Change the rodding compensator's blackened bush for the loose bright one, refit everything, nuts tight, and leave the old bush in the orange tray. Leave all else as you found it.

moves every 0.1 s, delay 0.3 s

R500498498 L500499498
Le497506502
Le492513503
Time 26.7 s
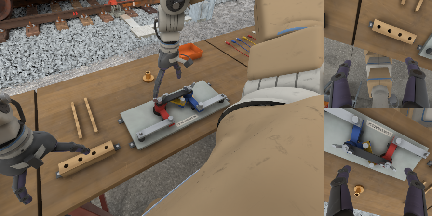C549 R505599364500600500437500423126t500426646i500574647e552506348 L436598280500600500563500577126t500575646i500426647e422503230 E449549

Le489518504
Le489521505
Le490522505
hold
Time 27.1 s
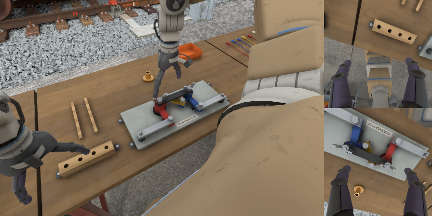C549 R504599364500600500437500423126t500426646i500574647e552506348 L435598280500600500563500577126t500575646i500426647e420505231 E449549

hold
hold
B500499499
B501494496
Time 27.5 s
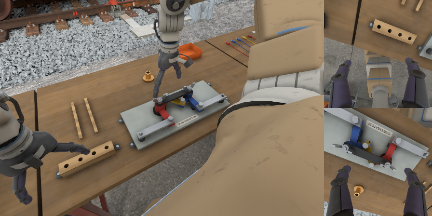C549 R505599364500600500437500423126t500426646i500574647e552506348 L436598280500600500563500577126t500575646i500426647e416512232 E449549

B502484490
B502472483
B503462477
B504453471
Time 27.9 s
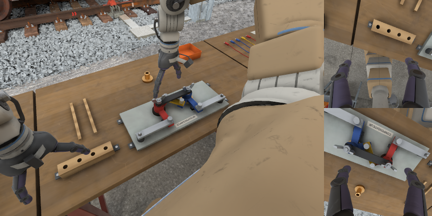C549 R505598365500600500437500423126t500426646i500574647e553507349 L436598281500600500563500577126t500575646i500426647e417512233 E449549

B504444465
B504439462
B505434459
B505433458
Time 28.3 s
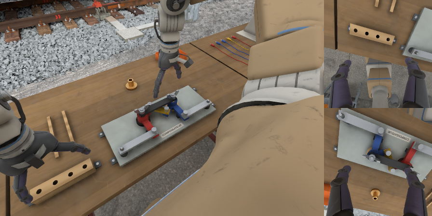C549 R505599364500600500437500423126t500426646i500574647e553507348 L436598281500600500563500577126t500575646i500426647e417512232 E449549

R500498498 B504431457
B504431457
B504436460
B505442464
